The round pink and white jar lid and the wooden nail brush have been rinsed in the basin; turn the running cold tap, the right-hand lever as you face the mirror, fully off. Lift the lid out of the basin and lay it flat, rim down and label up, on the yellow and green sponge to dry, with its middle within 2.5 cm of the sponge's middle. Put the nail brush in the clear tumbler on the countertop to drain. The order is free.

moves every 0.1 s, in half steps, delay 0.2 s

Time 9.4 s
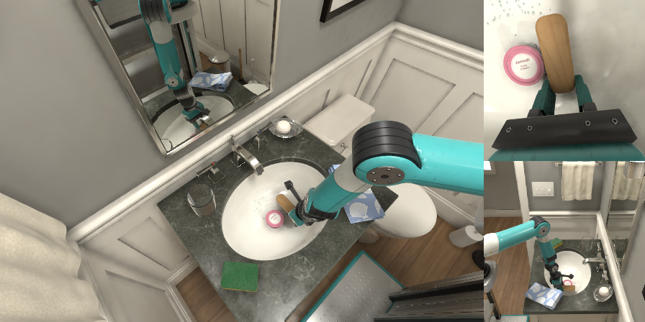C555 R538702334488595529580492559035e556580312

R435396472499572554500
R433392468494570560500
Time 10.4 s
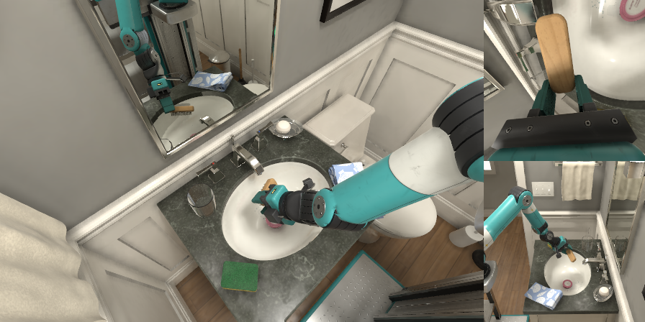C555 R502647321440570539549571449035e564544293

R399412512433530559500
R392424520427530554500
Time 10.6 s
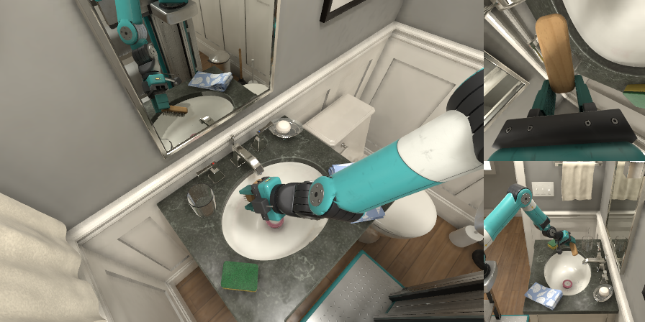C555 R493637321430562535524567430035e566540294

R390438523425526547500
R393458528430524538500
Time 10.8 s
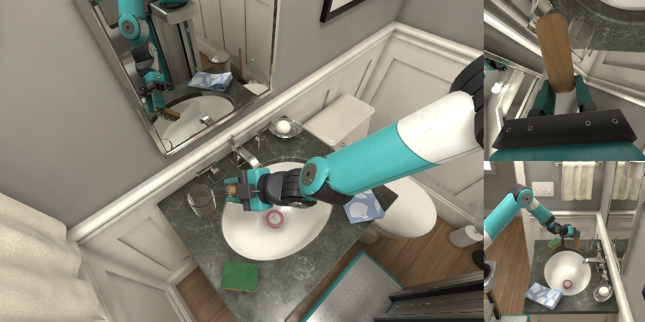C555 R482628323421555528503550413035e567538298

R406480529441520527500
R432506522463512516500
